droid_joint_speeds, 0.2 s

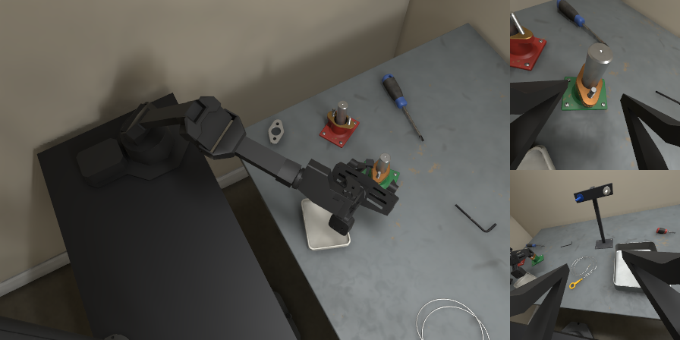R joints -66 -60 134 64 88 109, 262 -477 318, 88 22 -42, 24 -97 -1, 66. L joints 56 47 53 130 -75 93, 511 69 91, 69 29 -66, 42 -91 3, 66. Camera 140 -240 1086, 11 42 -90, 89 -44 -9

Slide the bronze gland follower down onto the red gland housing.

[0.00, 0.00, 0.00, 0.00, 0.00, 0.00, 0.00, -0.07, 0.04, 0.02, -0.03, 0.14, -0.04, 0.00]
